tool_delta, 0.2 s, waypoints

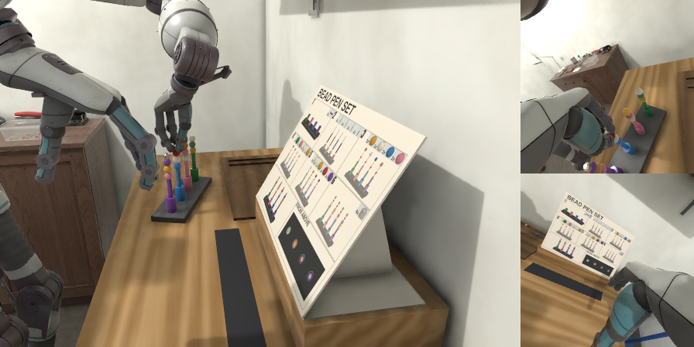R -226 194 498, 0 100 0, 100 0 -1, 119, tips 21 -14 152, 30 130 154, 6 130 155. L -223 304 984, 0 100 -1, 80 0 -61, 0, tips 21 -47 153, 34 -69 155, 9 -67 154. Base. Camera 482, 0 37 93, 100 1 0

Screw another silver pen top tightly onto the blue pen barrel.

R500500500t500500500i500500500 L500500499500501504499t500490497i498506498m500503499 B500500500
